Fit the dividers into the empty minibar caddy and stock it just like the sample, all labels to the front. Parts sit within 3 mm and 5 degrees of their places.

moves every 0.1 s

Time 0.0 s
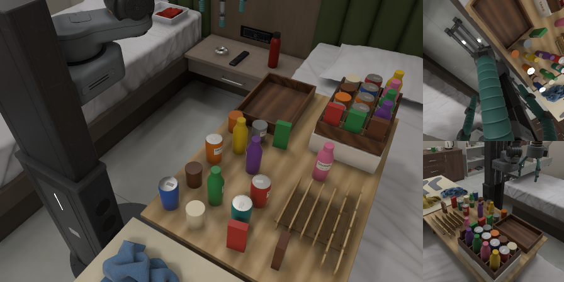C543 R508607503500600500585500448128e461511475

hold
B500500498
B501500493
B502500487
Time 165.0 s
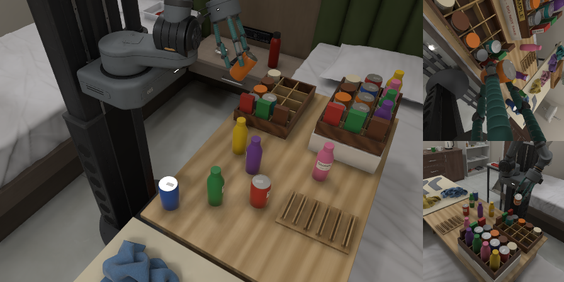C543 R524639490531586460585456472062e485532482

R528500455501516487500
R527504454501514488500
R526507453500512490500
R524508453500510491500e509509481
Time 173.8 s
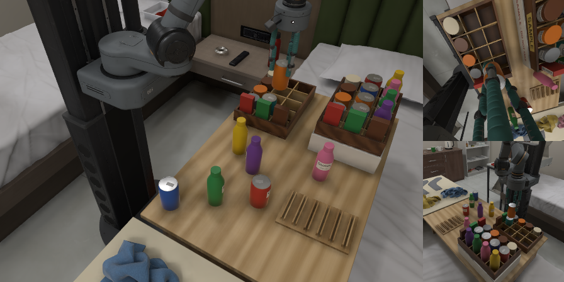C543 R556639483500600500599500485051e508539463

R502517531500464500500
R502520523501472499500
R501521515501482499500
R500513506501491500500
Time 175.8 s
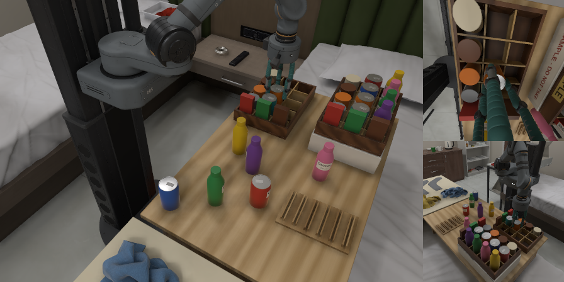C543 R557670494500600500596500529051e522554475

R500502500500500501510
hold
hold
hold
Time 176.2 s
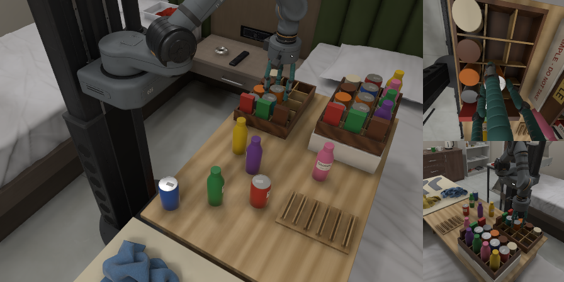C543 R557671494499600500596501529061e522554475

hold
hold
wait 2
R500487500
R499475498500501500500
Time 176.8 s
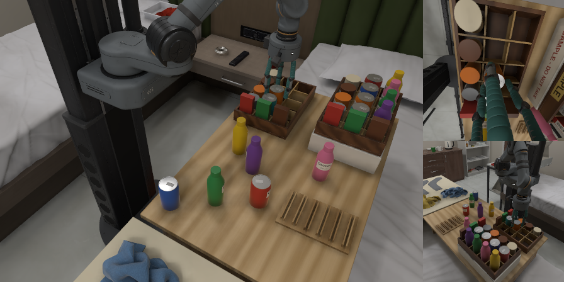C543 R557667494499600500596501529061e521553475

R493469492500504500500
R486469483500509500500
R478474472499514500500
R471481464499519501503
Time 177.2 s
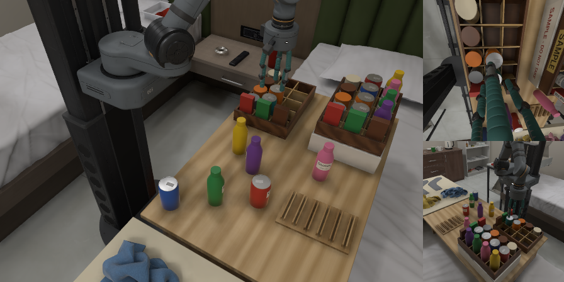C543 R550655485500600499599500513061e512543467

R468487461500521501500
R467490460500522501500
R467491460499522501500
R467492459499522501500
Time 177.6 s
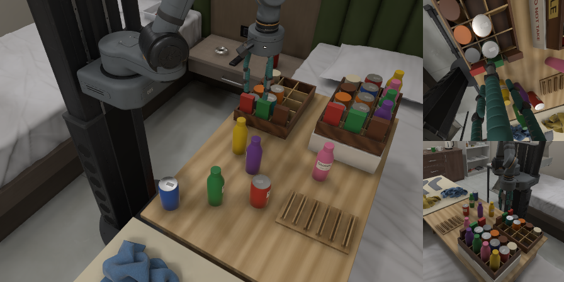C543 R537651470500600500599500484064e498535454

R467493459500522501500
R467494459500522501500
R467496459499522501503
R467498459499522501500e468496473
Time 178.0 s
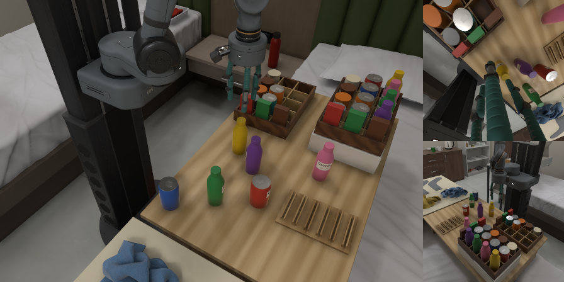C543 R521648450500600500586500449067e484531443

R467499459500522501500e467499471
R466500458500522501500e467500473
R466502459500522501500e468500476
R467504460499522500500e469501479
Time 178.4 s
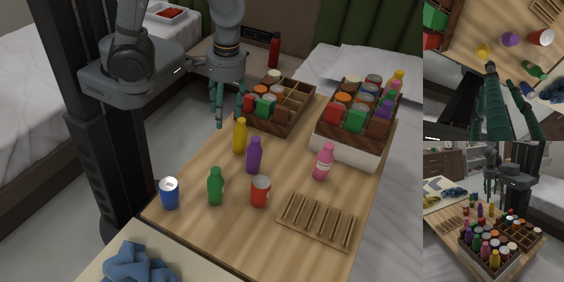C543 R506649432500600500564500423067e469530431

R468505460499522500500e472502482
R467506459500522500503e473503483
R467508459500522501500e474504484
R468509460500522500503e475505485
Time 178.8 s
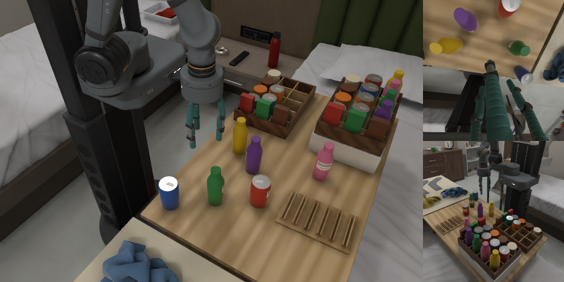C543 R491652414500600500535500406071e456532423

R468510460500522500500e477506485
R467510460499522500500e481506485
R468511460499521500500e485506483
R469512461499520500500e488506481
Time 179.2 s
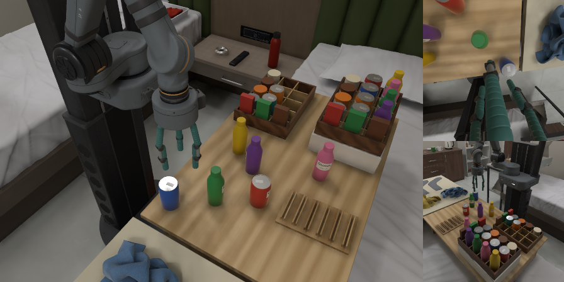C543 R477656397500600500503500400071e448534416

R474512468499517500500e491506483
R482510477499513500500
R491506488
R498502496499502501500
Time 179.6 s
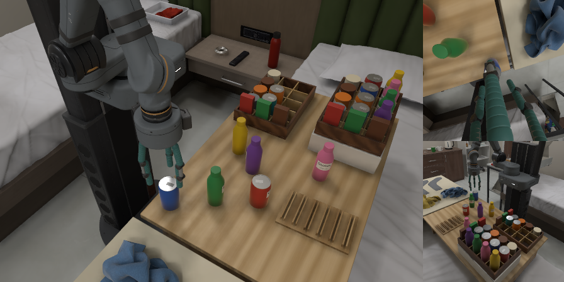C543 R470660389500600500487500401071e445537410

R500500500499500501500
hold
R500502500
R501511501
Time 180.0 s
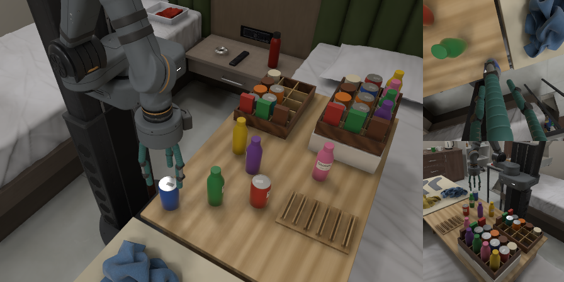C543 R470660389500600500487500401071e446537410

R501522501
R501526500
R500524500500499500460
R499515500500499500460
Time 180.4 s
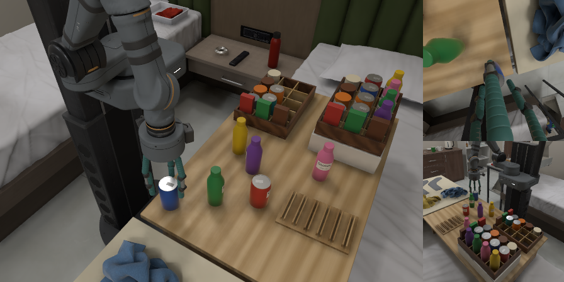C543 R470671389499600500488500401070e453543405

R500506500500500499460
R500501500500500499460
R499500500500500500460
R500500500500500500490
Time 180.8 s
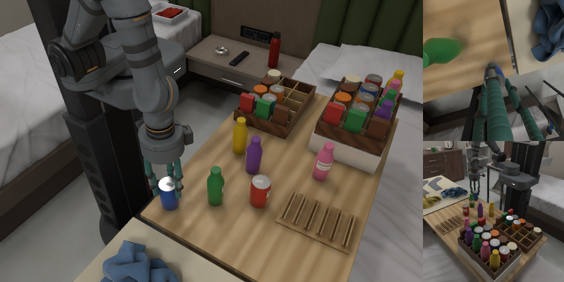C543 R470672389500600500488500401052e453544404

R500500500500500500490
R500500500500500500490
hold
hold
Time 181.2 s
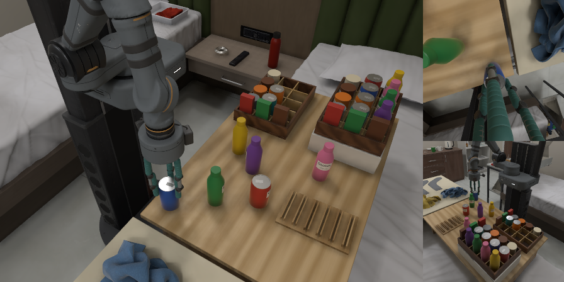C543 R470672389500600500488500401051e453544404

R500486500
R501471501
R504459506
R509454512
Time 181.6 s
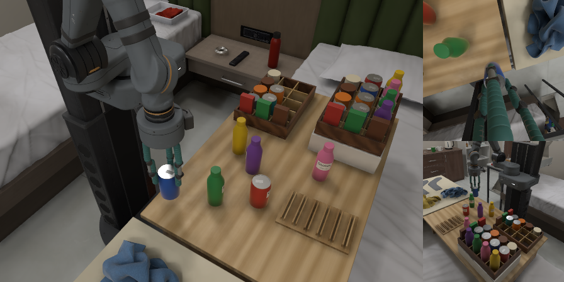C543 R471659391500600500488500401051e447537410

R516456520
R523462528500501500500
R527470534
R530477538501501500500
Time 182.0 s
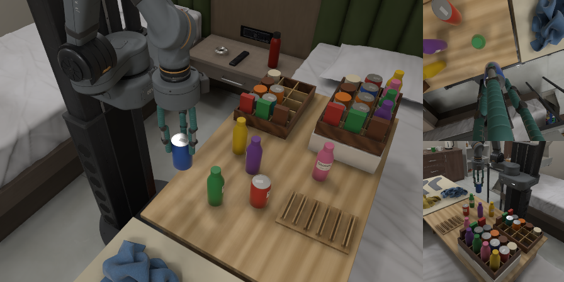C543 R481643403500600499487499401051e441530421

R532483540501501500500
R533486542501502500500
R533488542
R533489542501501500500
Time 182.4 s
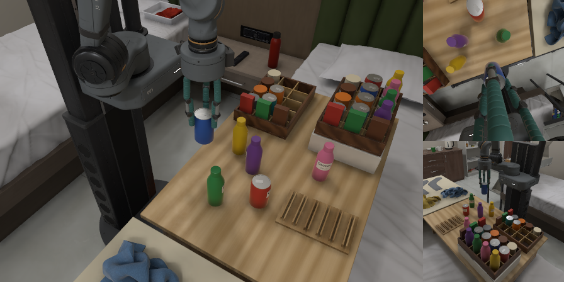C543 R496637421500600499485499401051e447529426

R533490542501501500500
R533491542
R533492542501501499500
R533494542e529508514
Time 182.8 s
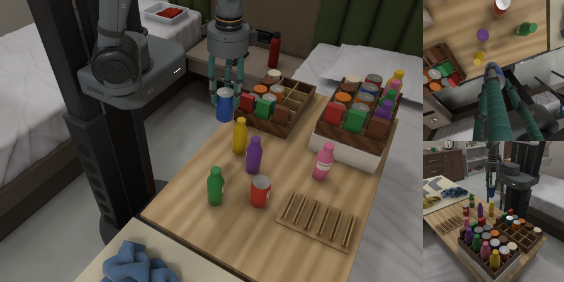C543 R511634439500600499483499401051e459530430

R533495542500501499500
R532496542501502499500
R534497542
R534499542501501500500
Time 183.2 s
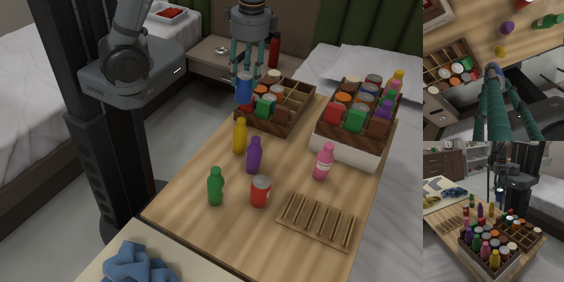C543 R523632455500600500481500402051e473534437

R533501542500501499500
R533502542500501499500
R533503542500501499500
R533504542500501499500
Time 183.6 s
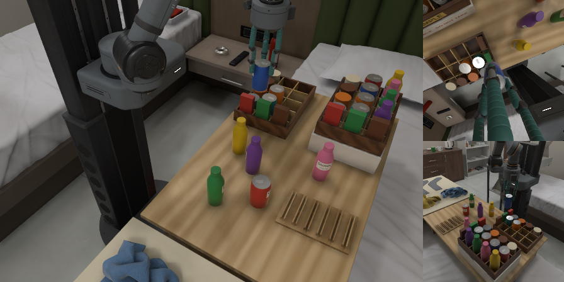C543 R540633476499600499479499402051e490539449

R533505541500501499500
R533505541
R533508541501501498500
R532511541501502498500
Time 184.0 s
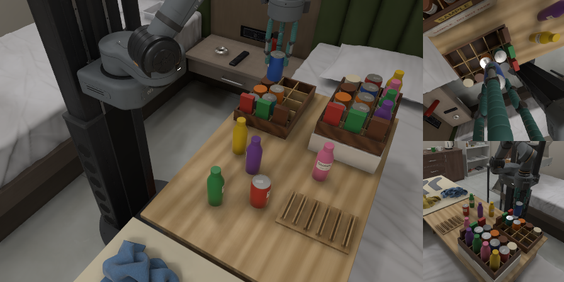C543 R555637494499600500477499403051e505547462

R531516539
R528521535500501499500e527528529
R520525523
R510525511
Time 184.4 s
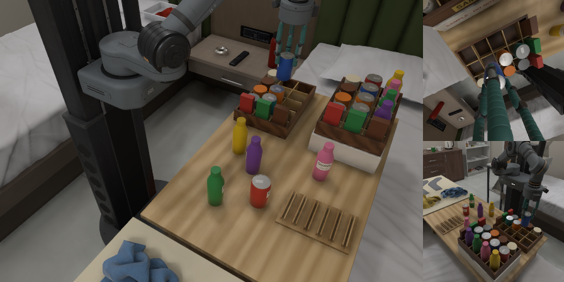C543 R565646507499600499476499403051e517558475

R504515503
hold
hold
hold
hold
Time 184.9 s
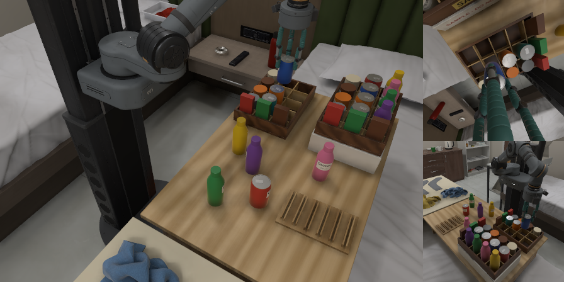C543 R566649507500600500476500403051e518560476

hold
hold
R499499499
hold
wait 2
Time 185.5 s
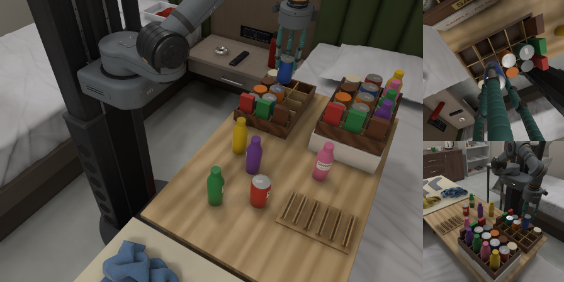C543 R565649507500600500476500403051e518560475

R500511500501500499500
R500522501
R500526500
R501524500
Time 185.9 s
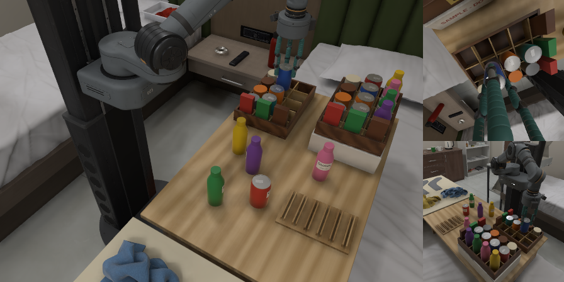C543 R565658507501600500476500403051e519563476

R500523500
R499521500
R500521500
R500521500
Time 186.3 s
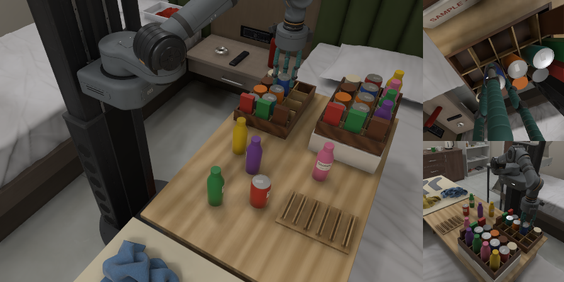C543 R565668507501600500476501403051e520568477

R500514500
R500505500
hold
R500501500500500500510
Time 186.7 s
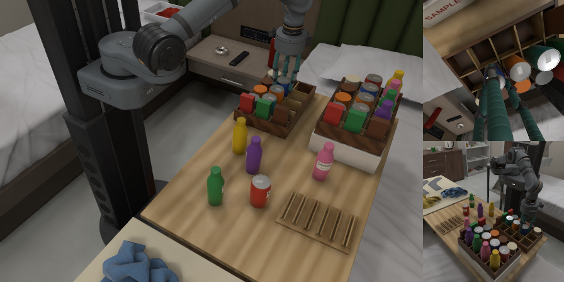C543 R565670507501600501476501403051e521570477

hold
hold
hold
hold
hold
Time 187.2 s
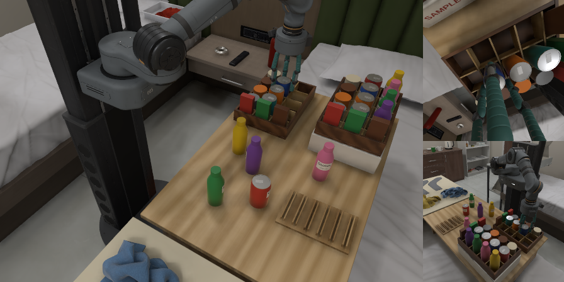C543 R565670507501600501476501403061e521570477

R500488499
R499476498
R496469491500501500500
R493470481500503500500
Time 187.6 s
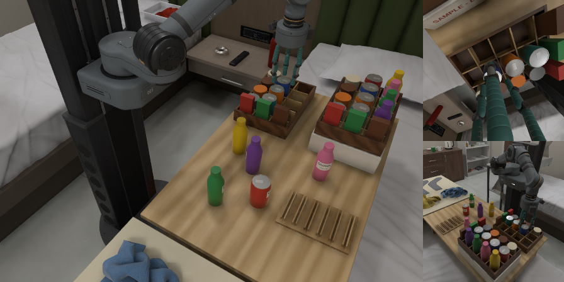C543 R565664506501600501476501403061e519565475

R491475467500505500500
R488483457499506501503
R487489451499507501500
R486492451500507501500
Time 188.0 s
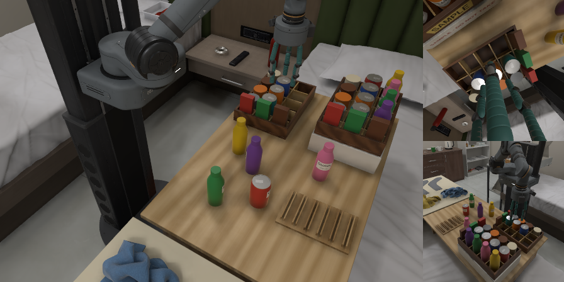C543 R560654488502600500467501406064e511556462

R486492451500507501500
R486493450500507501500e482490468
R486494450499507501500e482492470
R486494450499507501503
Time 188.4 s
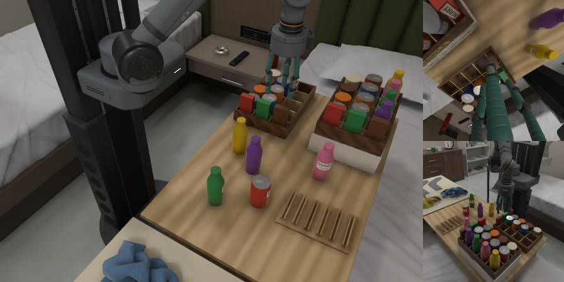C543 R553650466501600500457501410064e503551448

R486494451500508501500
R487496451500508501503
R487497450499507501500
R486497450499507501500
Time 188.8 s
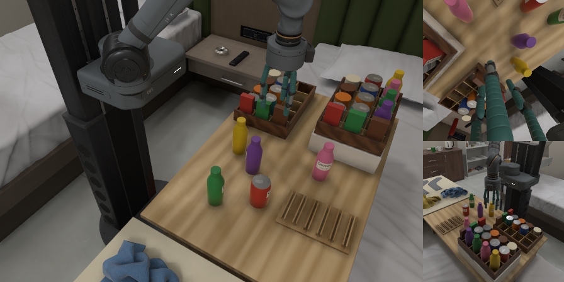C543 R547648445501600500447501415068e495547436

R486499450500507500500
R486501450500507500500
R486503450499508501503
R487505451499508501500
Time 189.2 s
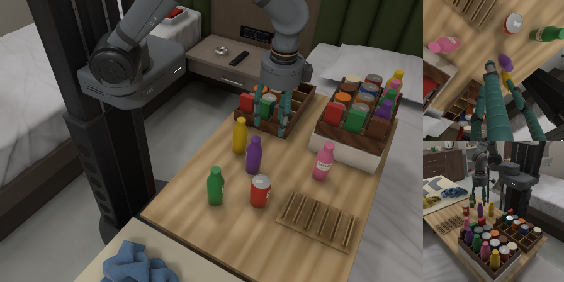C543 R540648423501600500438501422071e489545425

R487510452499507500500
R486513452499507500500e492508477
R486516453500507500500e494512475
R488518455500507500500
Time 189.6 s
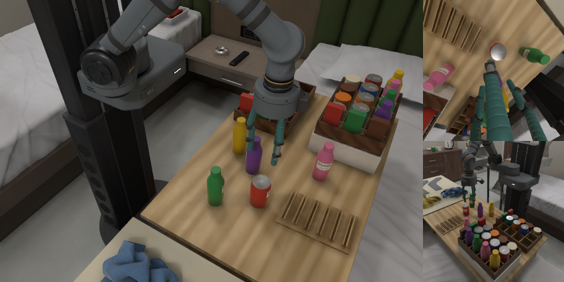C543 R534654402500600500430500429071e486548415

R491517464499506500500
R493515475499504500500
R497508488
hold
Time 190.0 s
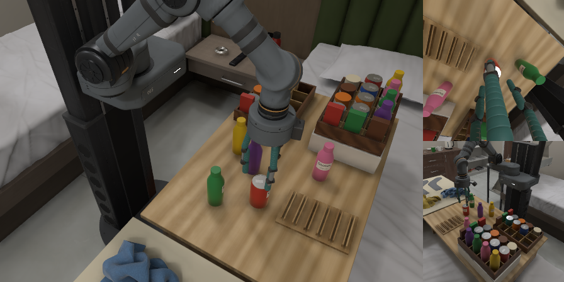C543 R531660390500600500425500433071e486552408

hold
hold
R500500500
hold
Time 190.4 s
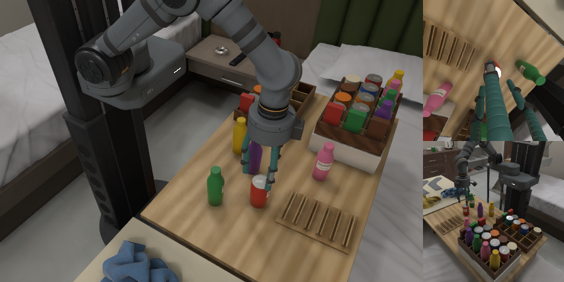C543 R531660390500600500426500433071e486552408

R500506500
R501517501
R501525501
R500527500500499500500
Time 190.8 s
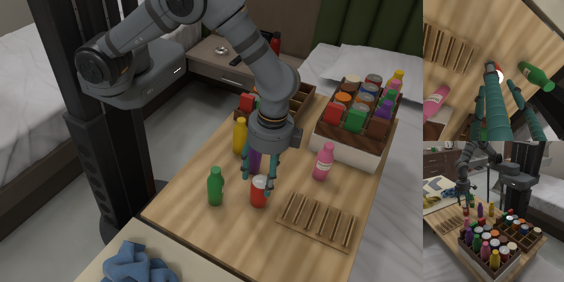C543 R531668391500600500426500433071e489555407

R499521499500499499460
R500510500500500499460
R500502500500500500460
R500500500500500500460
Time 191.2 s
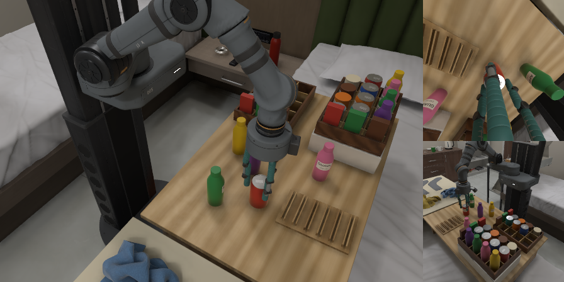C543 R531672390500600500426500433054e490558406

R500500500500500500460
R500500500500500500490
R500500500500500500490
R500500500500500500490
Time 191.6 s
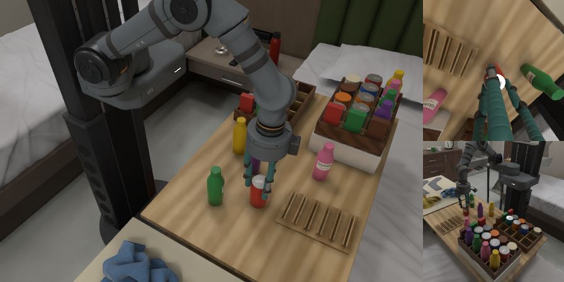C543 R531672390500600500426500433051e490558406

hold
hold
R500486501500499500500
R502472503500497500500
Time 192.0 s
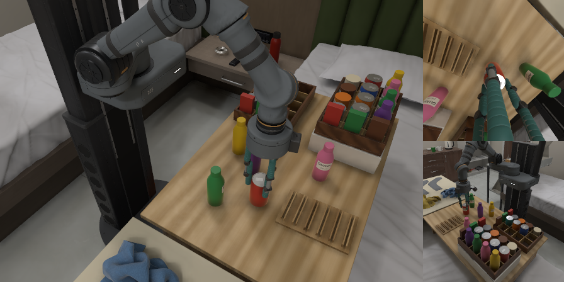C543 R531668391500600500427500432051e490557407

R511462513500490500500
R520460523500483500500
R527464531499477501500
R531471536500474501500
